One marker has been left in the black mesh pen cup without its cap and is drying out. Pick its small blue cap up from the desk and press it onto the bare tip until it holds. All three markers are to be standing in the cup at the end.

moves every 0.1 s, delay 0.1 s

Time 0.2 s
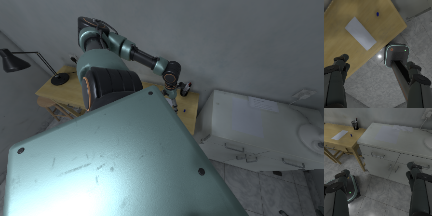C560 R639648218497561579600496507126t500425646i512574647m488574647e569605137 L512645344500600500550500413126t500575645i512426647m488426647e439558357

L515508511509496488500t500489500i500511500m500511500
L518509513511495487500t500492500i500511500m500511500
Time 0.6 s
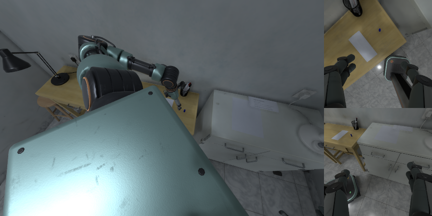C560 R639648218497561579600496507126t500425646i512574647m488574647e569605137 L520649349517598514556502417102t500561646i512442647m488442647e434569352

L520510513512495486500t500494500i500511500m500511500
L520510513512494486500t500494500i500511500m500511500
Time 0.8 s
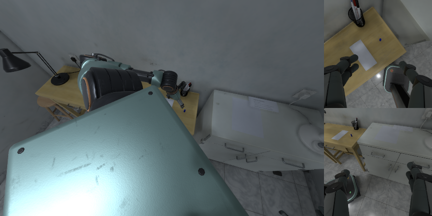C560 R639648218497561579600496507126t500425646i512574647m488574647e569605137 L524651353527593524559504419091t500557646i512449647m488449647e431582344

L521510513512494486500t500493500i500511500m500511500
L521511514512495486500t500492500i500511500m500511500
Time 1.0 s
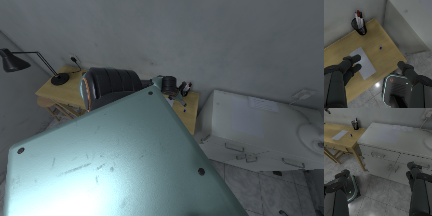C560 R639648218497561579600496507126t500425646i512574647m488574647e569605137 L529654356535588533563504423081t500553646i512455647m488455647e430594335

R499499500 L521511514512495485500t500491500i500512500m500512500
L520511514512495485500t500491500i500512500m500512500
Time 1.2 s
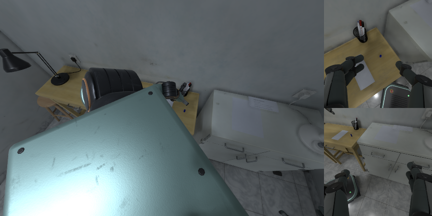C560 R639648218497561579600496507126t500425646i512574647m488574647e569605137 L534656359542581542566504425070t500548646i512462647m488462647e431604324

L520510514512495486500t500491500i500512500m500512500
L520510514512495486500t500491500i500506500m500506500
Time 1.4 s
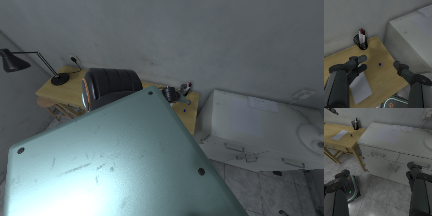C560 R639648218497561579600496507126t500425646i512574647m488574647e569605137 L539658363548572550570503428057t500543646i512469647m488469647e433611314

L520511513511495486500t500489500i500506500m500506500
L517509512510496487500t500488500
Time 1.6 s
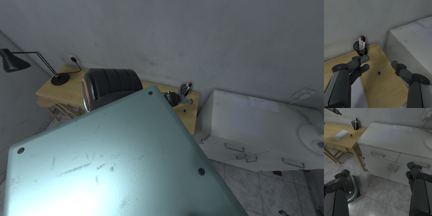C560 R639648218497561579600496507126t500425646i512574647m488574647e569605137 L544661366553562558573502431047t500538646i512473647m488473647e437617306

L511506508507497491500t500498499i500503499m500503499
L504502503t500491497i500508498m500508498
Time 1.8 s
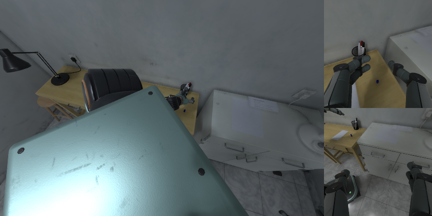C560 R639648218497561579600496507126t500425646i512574647m488574647e569605137 L547662369556553563575500433038t500530646i512476647m488476647e441620300

Lt500495500i500500499m500500499
Lt500492499i500504499m500504499
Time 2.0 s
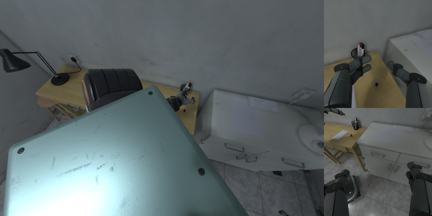C560 R639648218497561579600496507126t500425646i512574647m488574647e569605137 L548663369557551564575500434032t500528645i512479646m488479646e443622298

Lt500487497i500508498m500508498
Lt500500501i500497501m500497501
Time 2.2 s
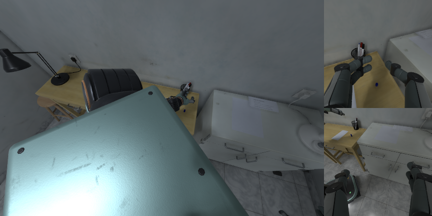C560 R639648218497561579600496507126t500425646i512574647m488574647e569605137 L548663369557551564575500434029t500525645i512479646m488479646e443622298

hold
hold
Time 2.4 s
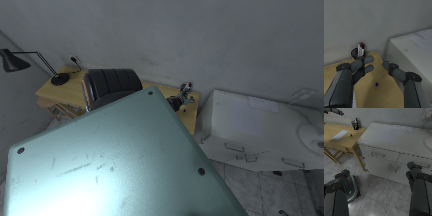C560 R639648218497561579600496507126t500425646i512574647m488574647e569605137 L548663369557551564575500434022t500520644i512481646m488481646e443622298

hold
L498499500t500501500i500499500m500499500
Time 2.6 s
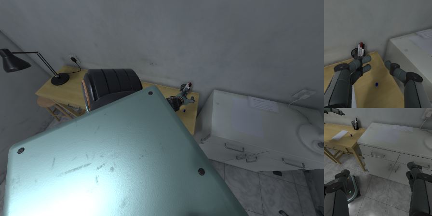C560 R639648218497561579600496507126t500425646i512574647m488574647e569605137 L548663369557552564575500434030t500524646i512477646m488477646e443622298

hold
hold
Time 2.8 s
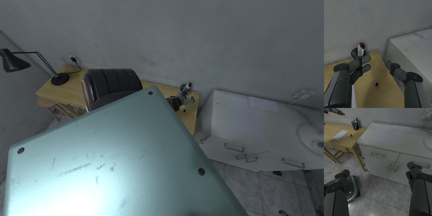C560 R639648218497561579600496507126t500425646i512574647m488574647e569605137 L548663369557552564575500434031t500525646i512476647m488476647e443621298

hold
R499501500 L499501500
R499506500e500507500 L499506500e500507500
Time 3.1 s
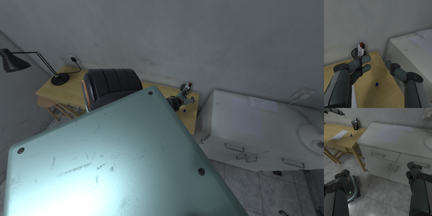C560 R639648218497561579600496507126t500425646i512574647m488574647e569605137 L548663369557552564575500434032t500525646i512476646m488476646e443621298

R499513500e500514500 L499513500e500515500
R499518500e500520500 L499518500e500519500
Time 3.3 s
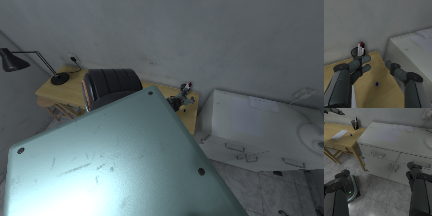C560 R639649218497561579600496507126t500425646i512574647m488574647e569604137 L548663369557552564575500434032t500525646i512476646m488476646e443620298

R499523500e499522502 L499523500e501521499
R499525500e499523503 L499525500e501522498
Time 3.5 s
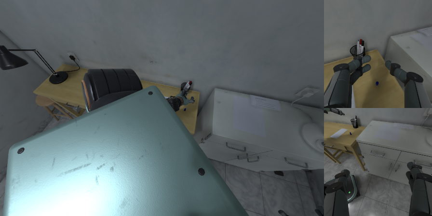C560 R639649218497561579600496507126t500425646i512574647m488574647e569604137 L548663369557552564575500434032t500525646i512476646m488476646e443620298

R499521500e500521501 L499521500e501521499
R499518500e500520500 L499519499e500520500
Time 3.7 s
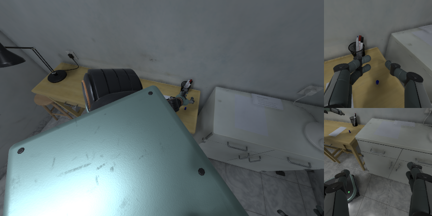C560 R639650218497561579600496507126t500425646i512574647m488574647e569606138 L548664369557552564575500434032t500525646i512476646m488476646e443622298

R499518500e500520500 L499519499e500520500
R499518500e500520500 L499519500e500520500
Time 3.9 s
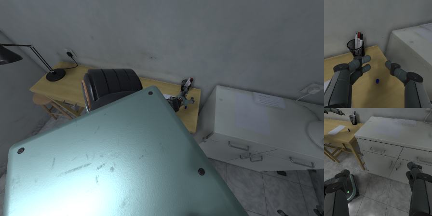C560 R639650218497561579600496507126t500425646i512574647m488574647e569605138 L548664369557552564575500434032t500525646i512476646m488476646e443621298

R499519500e500520500 L499519500e500520501
R499518500e500520499 L499518500e500520501
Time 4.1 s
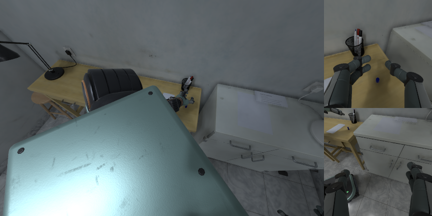C560 R639650218497561579600496507126t500425646i512574647m488574647e569606138 L548665369557552564575500434032t500525646i512476646m488476646e444622298

R499518500e500520499 L499518500e500520501
R498520500e500521500 L499521500e500521500
